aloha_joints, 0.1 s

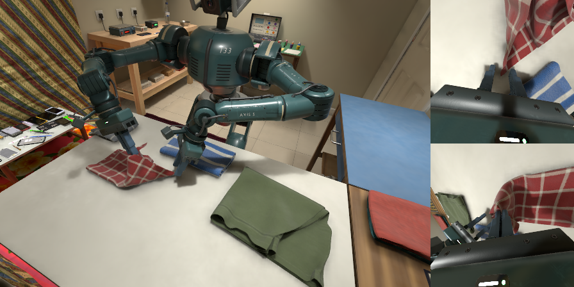R joints 84 29 -78 80 -82 71 -131, 557 -44 863, 10 50 -86, 2 -86 -50, 2. L joints 92 37 -99 102 84 -60 15, 503 75 804, 24 -31 -92, -78 -62 0, 31. Torso joints 252. Base. Camera 889 336 1275, -73 -27 -62, -40 91 7
[1.610, 0.647, -1.720, 1.782, 1.474, -1.052, 0.269, 0.28, 1.468, 0.510, -1.366, 1.398, -1.425, 1.235, -2.294, 0.02, 0.252, 0.000, 0.000, 0.000]

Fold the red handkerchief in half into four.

[1.561, 0.681, -1.716, 1.813, 1.395, -0.958, 0.300, 0.28, 1.466, 0.510, -1.366, 1.398, -1.426, 1.232, -2.295, 0.03, 0.254, 0.000, 0.000, 0.000]
